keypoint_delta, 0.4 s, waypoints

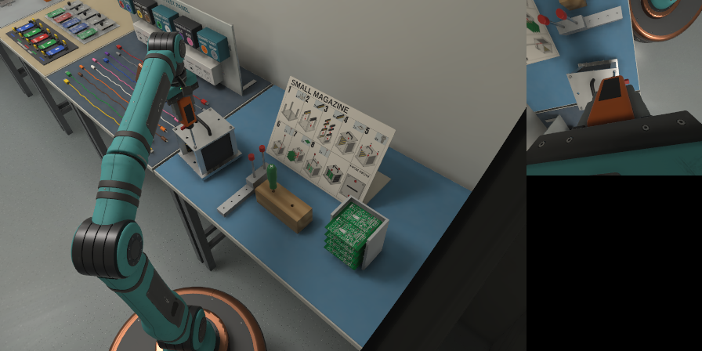R -310 829 980, 0 100 0, -71 0 -70, 42. Base. Camera 1142, -6 76 65, 100 8 0

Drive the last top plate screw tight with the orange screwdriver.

R497502502493499495507499508 B500500500
